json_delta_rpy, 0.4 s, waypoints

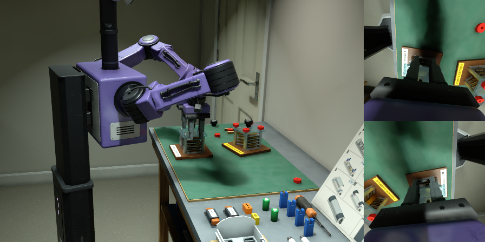R 340 -131 107, 0 -1 -100, -97 25 0, 28. L 372 -7 107, 1 1 -100, 97 -25 0, 27. Base. Camera -423 -1548 673, 42 85 -30, 90 -44 2

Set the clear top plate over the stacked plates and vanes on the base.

{"right": {"position": {"x": -1.8, "y": -4.6, "z": -0.3}, "rotation": {"roll": 0.7, "pitch": 0.0, "yaw": 0.1}}, "left": {"position": {"x": 0.5, "y": 4.2, "z": 0.4}, "rotation": {"roll": -0.7, "pitch": 0.2, "yaw": 0.0}}}
